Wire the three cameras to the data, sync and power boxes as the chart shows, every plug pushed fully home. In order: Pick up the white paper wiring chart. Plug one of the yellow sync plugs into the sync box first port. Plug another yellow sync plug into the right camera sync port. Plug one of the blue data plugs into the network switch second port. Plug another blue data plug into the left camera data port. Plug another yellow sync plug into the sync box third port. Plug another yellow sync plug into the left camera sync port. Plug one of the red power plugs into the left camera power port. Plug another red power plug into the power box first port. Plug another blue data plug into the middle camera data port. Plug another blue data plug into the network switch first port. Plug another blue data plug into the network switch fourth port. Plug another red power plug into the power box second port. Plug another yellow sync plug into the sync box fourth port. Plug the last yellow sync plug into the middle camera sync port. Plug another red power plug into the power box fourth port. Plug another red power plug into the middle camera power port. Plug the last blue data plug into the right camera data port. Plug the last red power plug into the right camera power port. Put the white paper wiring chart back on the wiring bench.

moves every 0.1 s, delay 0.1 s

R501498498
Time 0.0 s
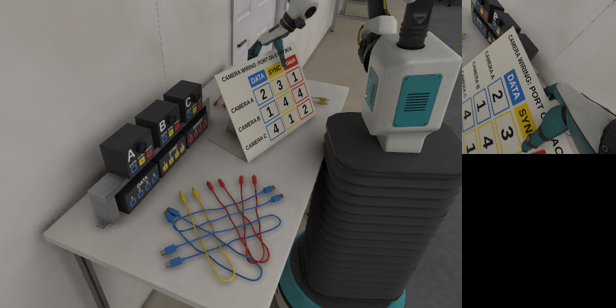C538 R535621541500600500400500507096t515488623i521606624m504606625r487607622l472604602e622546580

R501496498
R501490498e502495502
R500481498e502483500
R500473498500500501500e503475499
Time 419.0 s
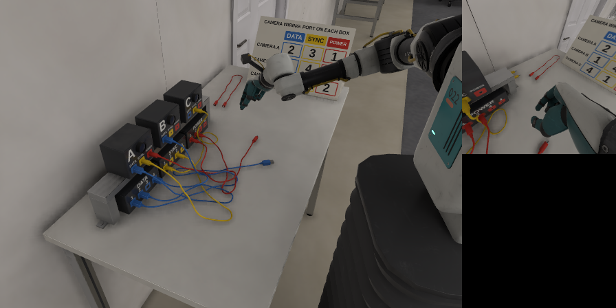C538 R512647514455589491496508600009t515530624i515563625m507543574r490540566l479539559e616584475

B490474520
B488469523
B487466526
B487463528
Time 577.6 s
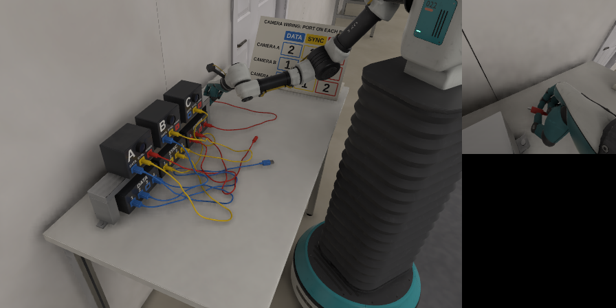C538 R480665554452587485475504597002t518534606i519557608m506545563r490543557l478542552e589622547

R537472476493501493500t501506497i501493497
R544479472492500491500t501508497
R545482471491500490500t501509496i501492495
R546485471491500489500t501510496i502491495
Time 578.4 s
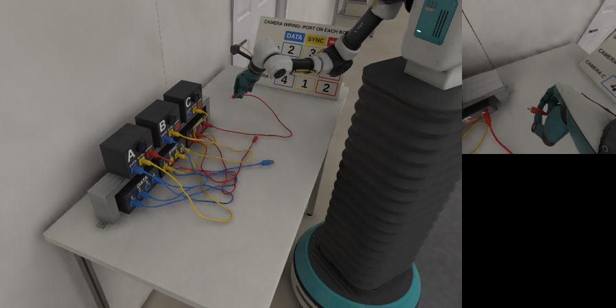C538 R514652533473590465481530593001t518535606i518557608m506545563r490543556l479542551e602624556

R530490477492503492500
R518494484
R507497493
Rt502509496i502491495r499500499
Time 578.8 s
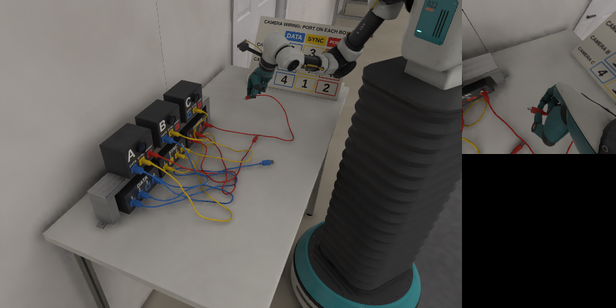C538 R520650527477589461485536592001t518535606i518557608m506545563r490543556l479542551e604625555

R500499499t501505497i501494497
Rt501504498i501496498
hold
B502502499
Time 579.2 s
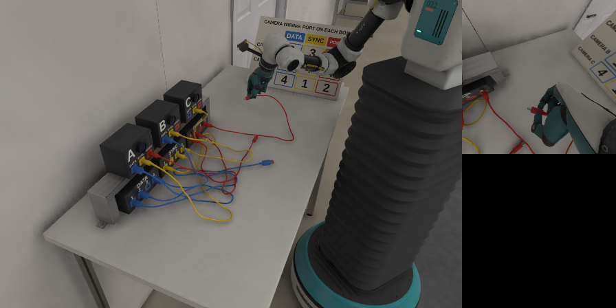C538 R520650528477589461485536592002t518534606i519557608m506545563r489543556l478542551e604625555

B507510496
B514521492
B522532487
B529540483
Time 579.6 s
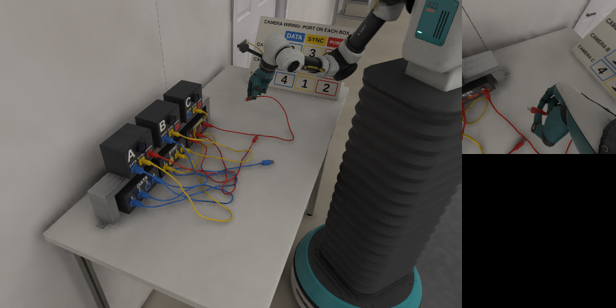C538 R520650520476589461487537592002t518534606i519557608m506545563r489543556l478542551e605626546

R499499494 B535547481
R499500497500501500500 B537552480
R499500501 B539554478
B538554476
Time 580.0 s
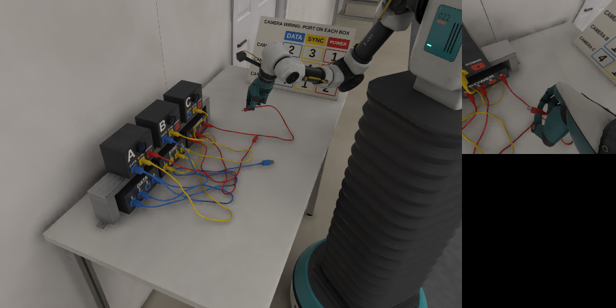C538 R515651500475589463494536593002t518534606i519557608m506545563r489543556l478542551e604626524

B534550478
B529543482
B524535486
B519525490
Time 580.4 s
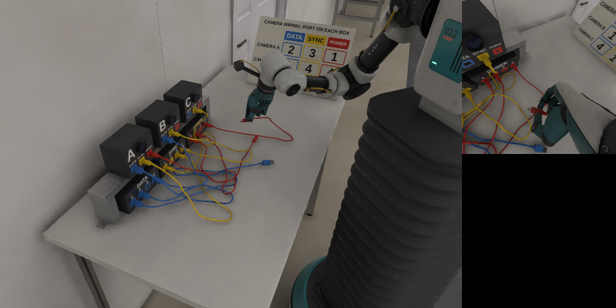C538 R517650486472589465498536593002t518534606i519557608m506545563r489543556l478542551e606623509

B511514495
hold
hold
hold
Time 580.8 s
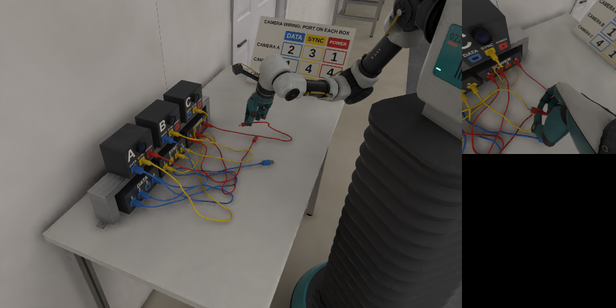C538 R515650484472589465499537593002t518534606i519557608m506545563r489543556l478542551e605623505

R503499502
hold
hold
hold
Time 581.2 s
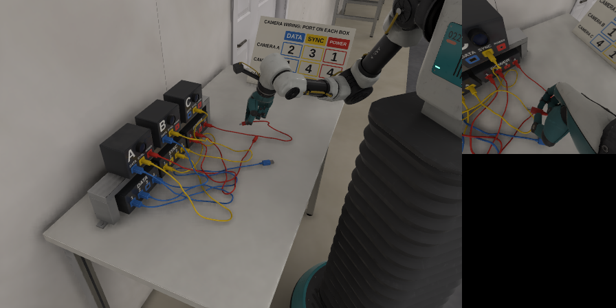C538 R515650484472589465499537593002t518534606i519557608m506545563r489543556l478542551e605624503

R502499502500500500500
hold
hold
hold
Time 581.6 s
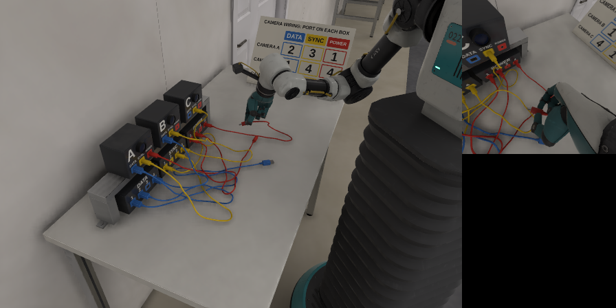C538 R515650485472589464498537593002t518534606i519557608m506545563r489543556l478542551e605624504

R502499500
R499498498500502501500
R493498494499506503500
R486497490499511506500
